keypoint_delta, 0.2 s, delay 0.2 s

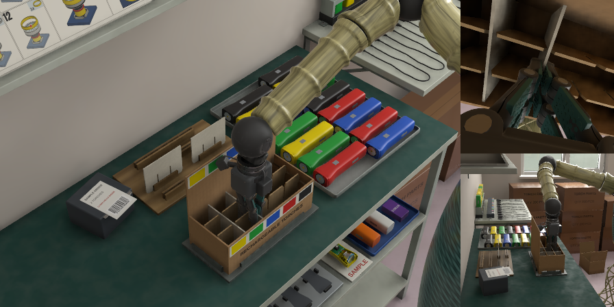R 37 1213 1080, 0 100 -1, 70 0 71, 2. Base. Camera 2108, -1 69 72, 100 1 0

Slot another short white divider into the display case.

R500500500491501491507501508 B500500500
